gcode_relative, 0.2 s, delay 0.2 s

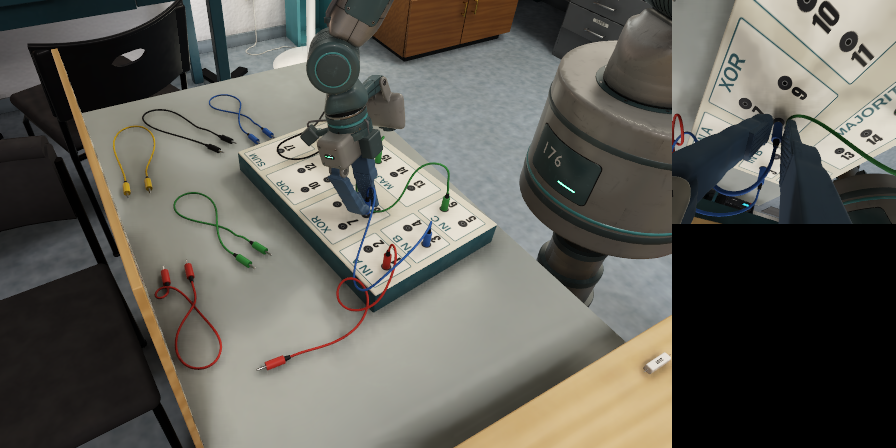R 519 -56 830, -19 20 -96, -84 -55 6, 16. Base. Camera 822 518 1402, -28 -66 -70, -93 37 3

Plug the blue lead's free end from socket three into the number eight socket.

G91 G1 X0.2 Y1.3 Z-0.2 A-1.0 B-0.7 C0.0 S0.0
